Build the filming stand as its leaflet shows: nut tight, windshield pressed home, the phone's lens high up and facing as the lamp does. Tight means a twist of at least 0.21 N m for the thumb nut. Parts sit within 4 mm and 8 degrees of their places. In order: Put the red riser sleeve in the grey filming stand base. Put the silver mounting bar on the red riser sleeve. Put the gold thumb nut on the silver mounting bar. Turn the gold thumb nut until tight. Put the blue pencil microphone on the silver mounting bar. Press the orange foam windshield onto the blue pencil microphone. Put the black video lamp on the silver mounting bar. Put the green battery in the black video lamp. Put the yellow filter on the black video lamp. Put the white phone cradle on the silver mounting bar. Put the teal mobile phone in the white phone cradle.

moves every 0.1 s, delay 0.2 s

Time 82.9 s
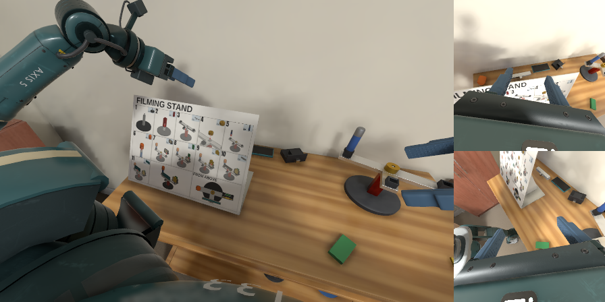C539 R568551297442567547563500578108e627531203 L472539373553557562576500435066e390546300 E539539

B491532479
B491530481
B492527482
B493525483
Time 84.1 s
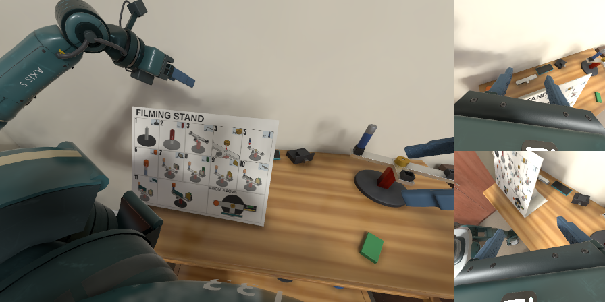C539 R568551297443567547563500578108e626531202 L472539373553557562576500435066e389546302 E539539

hold
hold
hold
hold
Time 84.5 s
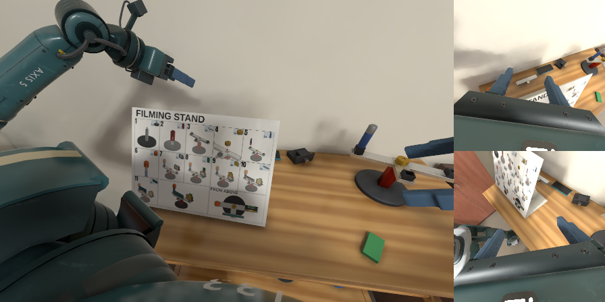C539 R568551297443567547563500578108e625531202 L472539373553557562576500435066e389546302 E539539

E499500
E487501
E460503
E426506
E395509
E378510
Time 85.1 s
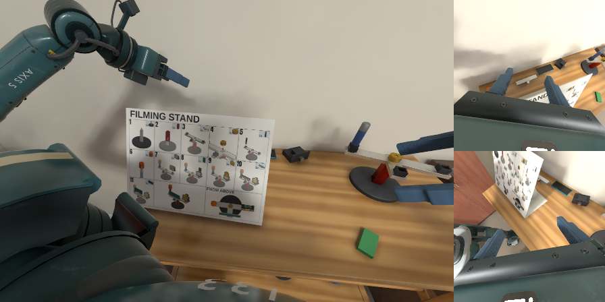C540 R565551300440567544559500581108e626531209 L465539371550557565579500439066e386546296 E536540

E377510
E394509
E427506
hold
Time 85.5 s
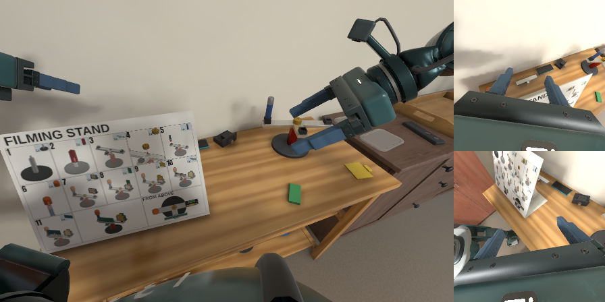C542 R520550323426567508510500599108e620530275 L398538334510557581599500488066e368545229 E505542

hold
hold
hold
hold
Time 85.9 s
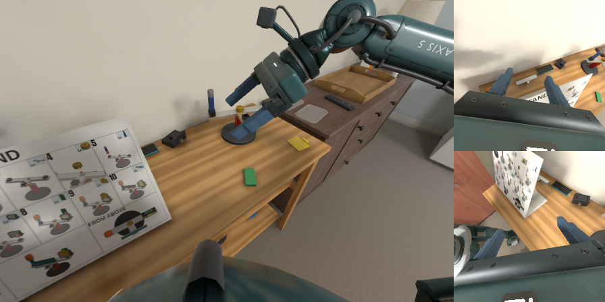C543 R502550325426567493491500600108e609529297 L380538313495557582600500506066e370544204 E495543

hold
L499500500
L492501498
L483503495
L467507490
L454510486
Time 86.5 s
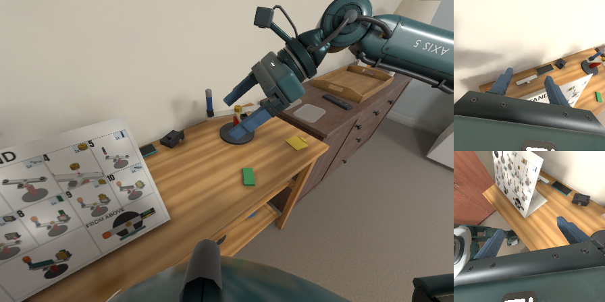C543 R502550325426567493491500600108e609529297 L378538312494557582600500507066e371545202 E494543

L446513484e508507483
L444516483500501500500e506509489
L444520483e504509494
L446525484
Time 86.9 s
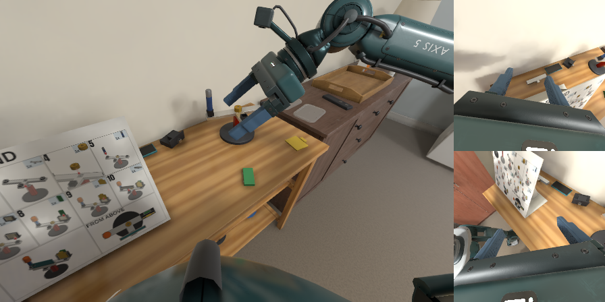C543 R502550325426567493491500600108e609529297 L358543306495557582600500507066e374548196 E494543

L451533486500500500500
L457541488
L468548492500501500500
L480554495e501510500
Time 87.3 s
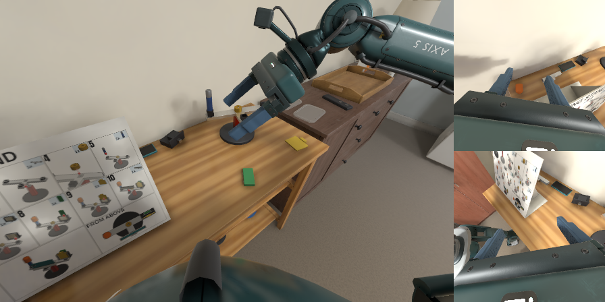C543 R502550325426567493491500600108e609530297 L336555300496557582600500506066e375550194 E494543

L493558499e503514498
L503560502
L511560505
L515560506
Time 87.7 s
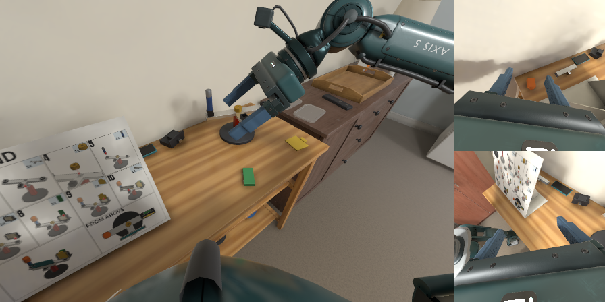C543 R502550325426567493491500600108e609529297 L329575298496557582600500505066e376553193 E494543

L518557507500501500500e502513502
L518551507e501515505
L514538505
L509524503
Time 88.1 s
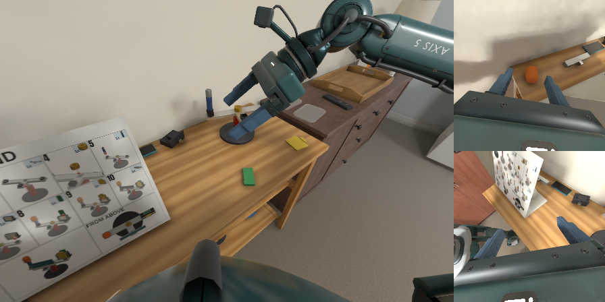C543 R502550325426567493491500600108e609529297 L336603301496557582600500504066e377559194 E494543

L504511501
hold
hold
L500500500
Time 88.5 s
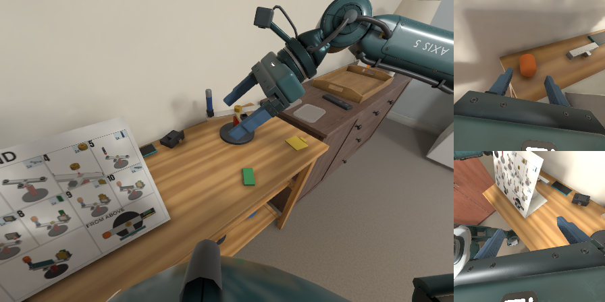C543 R502550325426567493491500600108e609529297 L339612303496557582600500504066e377561194 E494543

L500501500
L500503503500499500500
L499506508500498499500
L498510514500497499500
L497513518500496500490
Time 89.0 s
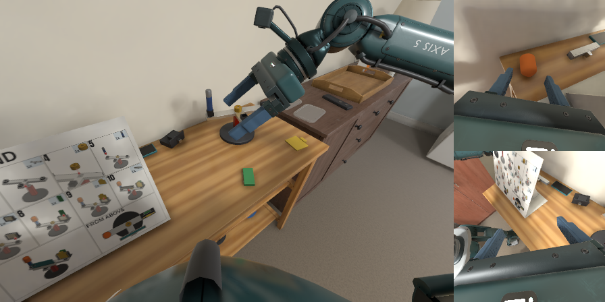C543 R502550325426567493491500600108e609529298 L339613304496557582600500505066e377561195 E494543

L498513518
L498511515
L499507510
L500505506e496496508
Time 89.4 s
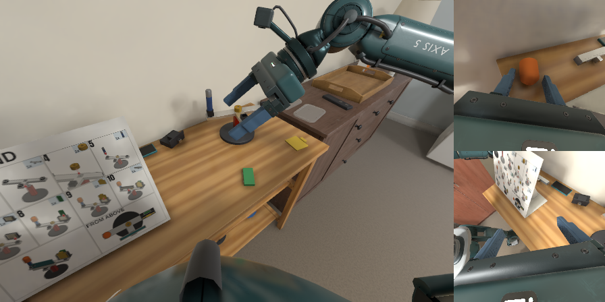C543 R502550325426567493491500600108e609529297 L338619311493557582600500509056e373560203 E494543

Le497495505
hold
hold
L499500500500500499460
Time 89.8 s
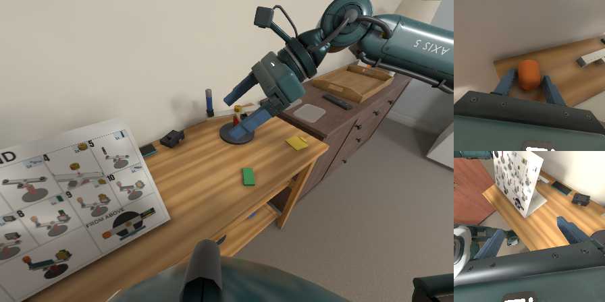C543 R502550325426567493491500600108e609530297 L338620313493557582600500509056e372559206 E494543

L500500500500500499460
L500500500500500500460
L500500500500500500460
L500500500500500500490
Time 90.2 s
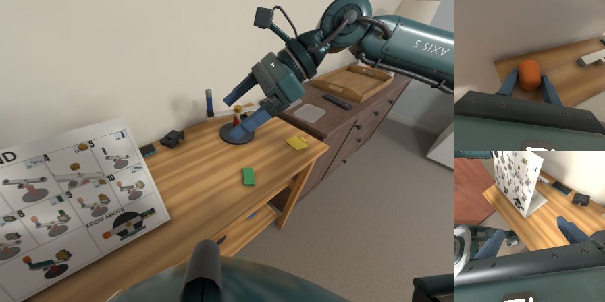C543 R502550325426567493491500600108e609529297 L338620313493557582600499509043e372559206 E494543

L500500500500500500490
L500500500500500500490
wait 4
L500496499
L500491497
L501484488500502501500
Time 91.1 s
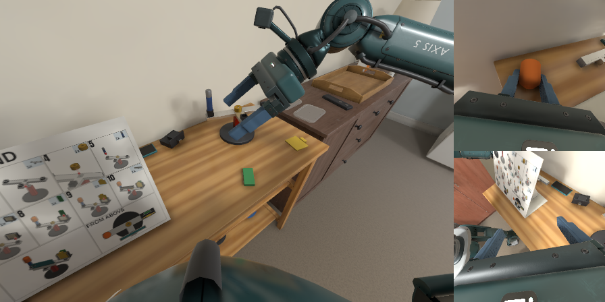C543 R502550325426567493491500600108e609529297 L338620313493557582600499509040e372559205 E494543

L500476479500503501500
L496466474500503501500
L492457476
L487449482500501500500
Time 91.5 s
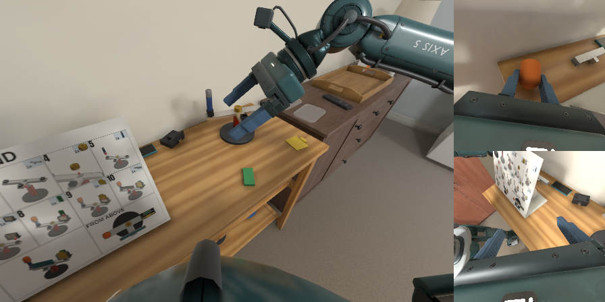C543 R502550325426567493491500600108e609530297 L337612307495557582600500506040e374556197 E494543

L484443488e503491491
L484439493e501492496
L489437495e499490499
L498437498e498490501
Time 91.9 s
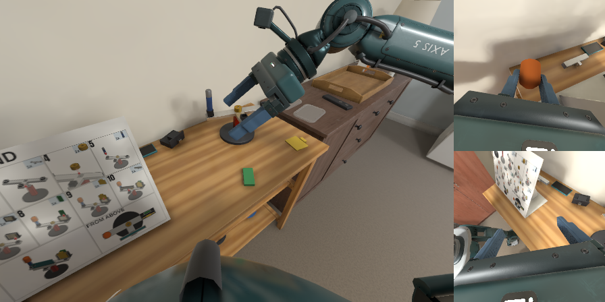C543 R502550325426567493491500600108e609529297 L333593300496557582600500505040e376553192 E494543

L508439501
L520443505500499500500
L532449509
L543457513e499494501
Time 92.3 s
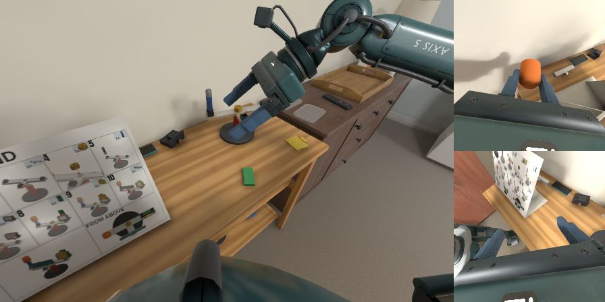C543 R502550325426567493491500600108e609529297 L333563298496557582600500505040e376547192 E494543

L550465515e498496503
L555473517500499499500e496493507
L559481519499498496500e494492510
L561487522498497487500e489492521
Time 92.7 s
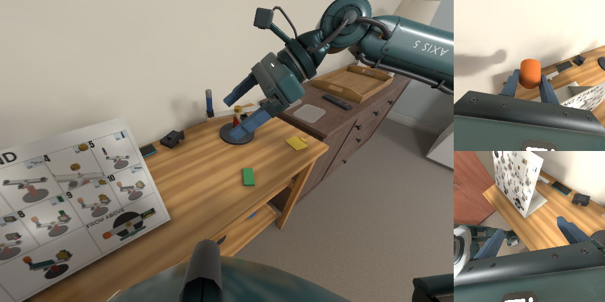C543 R502550325426567493491500600108e609530297 L349548303495557582600500506040e375546193 E494543

L560491525496496479500e486493532
L560494527494494473500e485495541
L561495529492492470500
L561497529489491469500
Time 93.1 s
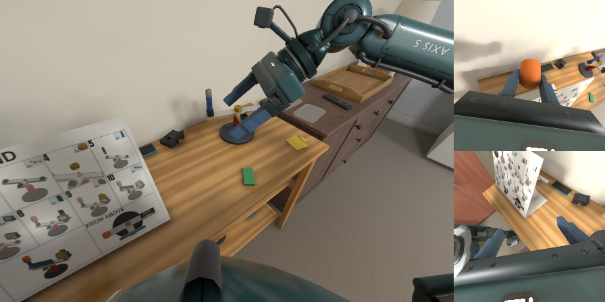C543 R502550325426567493491500600108e609529297 L377540313504561579597479511040e369541206 E494543

L561498529487490470500
L561498528486490471500
L560499528485489473500
L560500528483488475500
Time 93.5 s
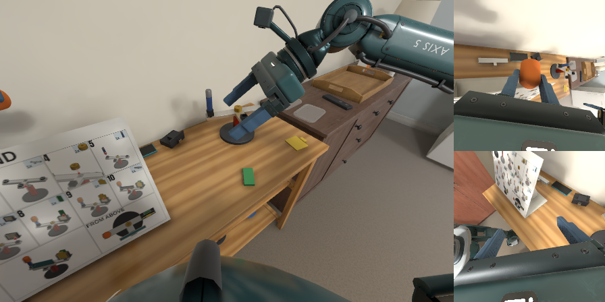C543 R502550325426567493491500600108e609529297 L403539326523568570577444530040e366539230 E494543

L560502528481488476500e513493563
L560503528480487478500e517490558
L559504528480486480500
L559505527479486482500
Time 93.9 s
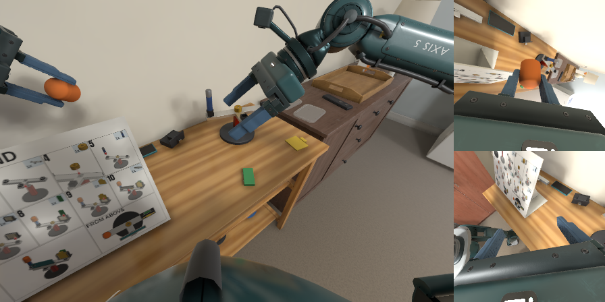C543 R502550325426567493491500600108e609529297 L426539336537573558551432553040e369537250 E494543

L559507528478486483500
L558508528478485485500
L558510527477484487500
L558510527477483488500
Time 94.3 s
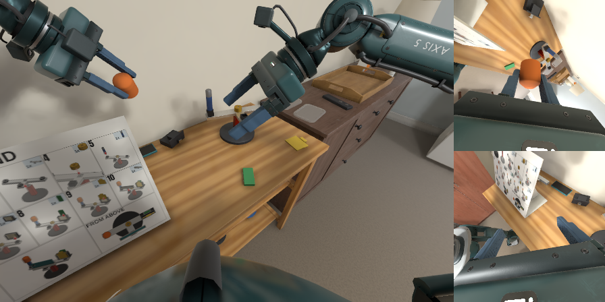C543 R502550325426567493491500600108e609529297 L451541348547577542520444580040e380533274 E494543

L557511527477483490500
L554511527478484492500
L551510525480485494500
L538508519485488495500
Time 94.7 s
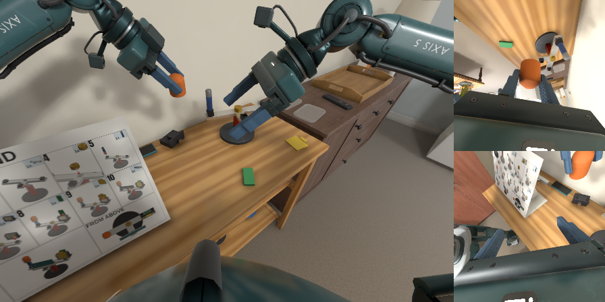C543 R502550325426567493491500600108e609529297 L479546361553581524489479597040e406530297 E494543

L524505512490492497500
L510502506
hold
hold
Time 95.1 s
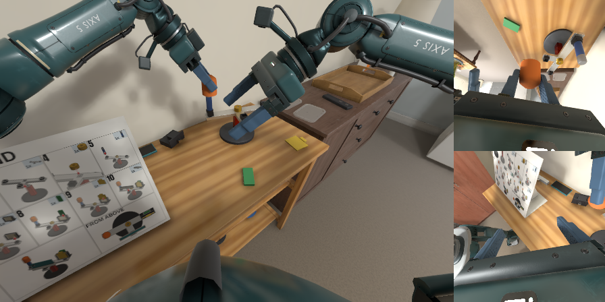C543 R502550325426567493491500600108e609529297 L492549367555582516474499597040e419530302 E494543

hold
hold
hold
B501498502
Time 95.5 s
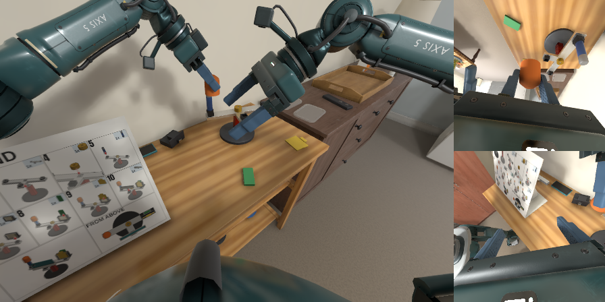C543 R502550325426567493491500600108e609529297 L493549368555582516473500596040e420529303 E494543

B502495504
B503491508
B504487511
B505484514
B507480517
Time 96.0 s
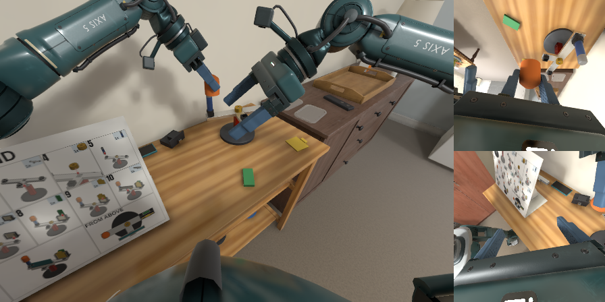C543 R502550325426567493491500600108e609529298 L493549368555582516473500596040e420529303 E494543

B508477520
B509474523
B510472525
B511470527
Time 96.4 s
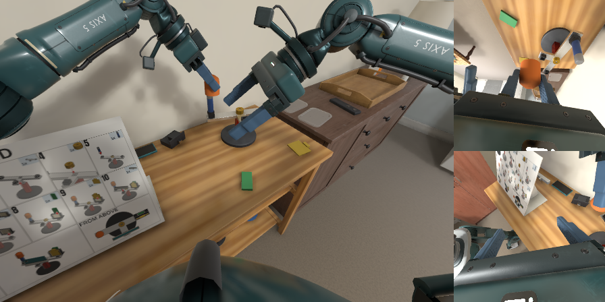C543 R502550325426567493491500600108e609529297 L493549368555582516473500596040e420529303 E494543

B512467529
B512465531
B513463533
B514462534
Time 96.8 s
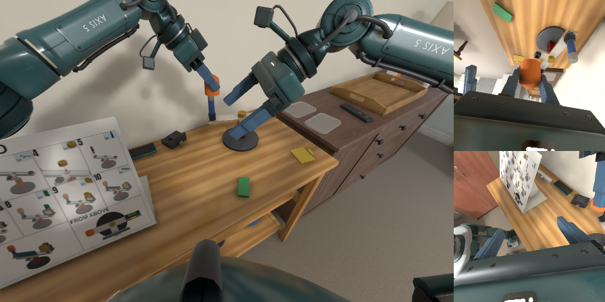C543 R502550325426567493491500600108e609529297 L493549368555582516473500596040e420530303 E494543

B514461535
B514461535
B514461535
B514461535
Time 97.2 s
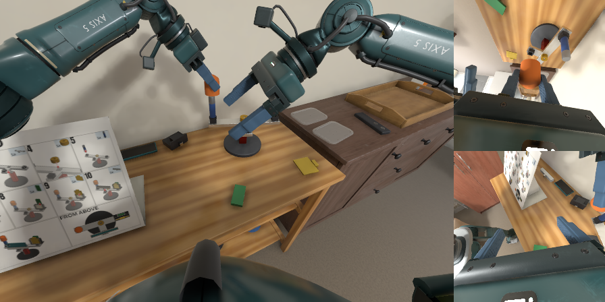C543 R502550325426567493491500600108e610529300 L493549368555582516473500596040e421529302 E494543

B514461535
B514462534
B514463533
B513465531
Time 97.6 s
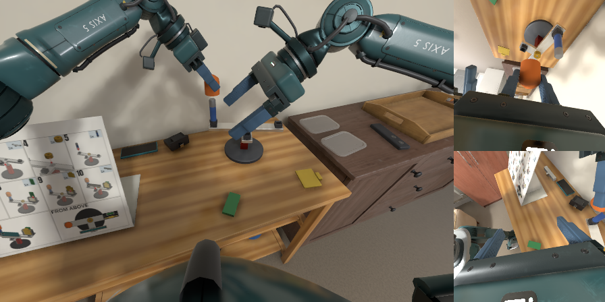C543 R502550325426567493491500600108e610529300 L493549368555582516473500596040e421530303 E494543

B512466530
B511468528
B510471526
B509474523
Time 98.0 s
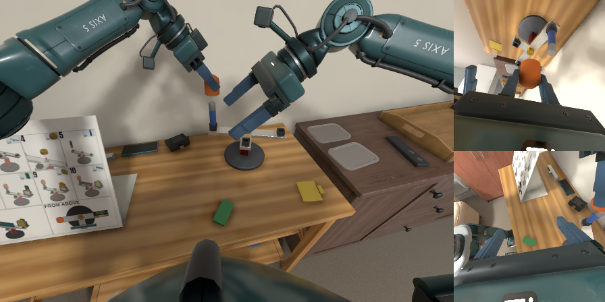C543 R502550325426567493491500600108e609529297 L493549368555582516473500596040e420529303 E494543

B508476521
B507479518
B506483515
B505486512
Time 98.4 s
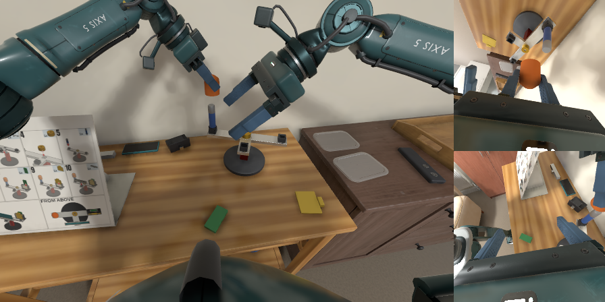C543 R502550325426567493491500600108e609529297 L493549368555582516473500596040e420529303 E494543

B504490509
B502494506
B501497503
hold
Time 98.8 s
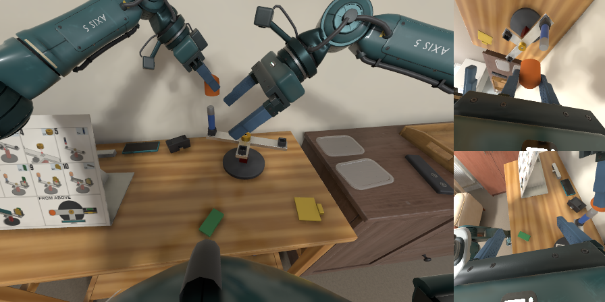C543 R502550325426567493491500600108e609529298 L493549368555582516473500596040e420529302 E494543

hold
hold
hold
L498505503
L497510507501500500500
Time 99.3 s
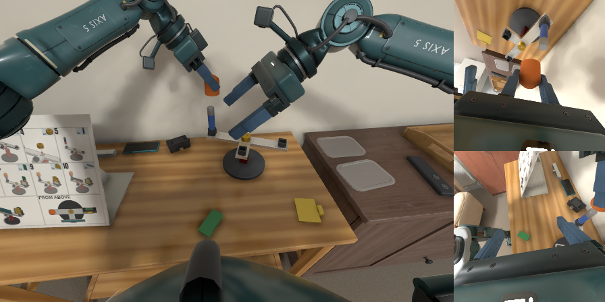C543 R502550325426567493491500600108e609529297 L493549368555582516473500596040e420529303 E494543

L495518511502500500500
L494522512
L496519509
L499513504
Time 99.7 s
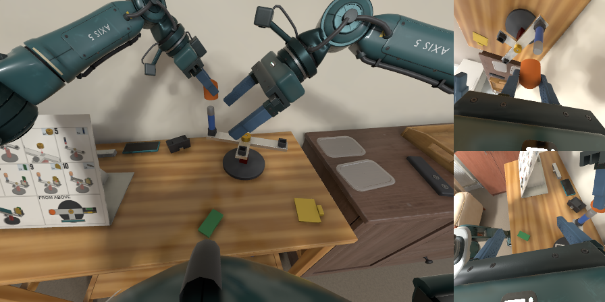C543 R502550325426567493491500600108e609529297 L491556372555581517474498596040e420533303 E494543

L500506501501500500500
hold
hold
hold
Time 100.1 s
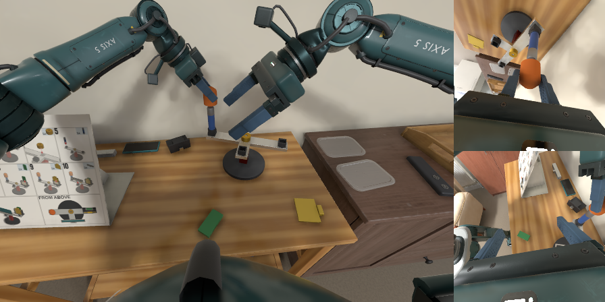C543 R502550325426567493491500600108e609529297 L491559373555581518474497596040e420535303 E494543

L500503499
L500506499501500501500
L500510500
L500511500
L500509500
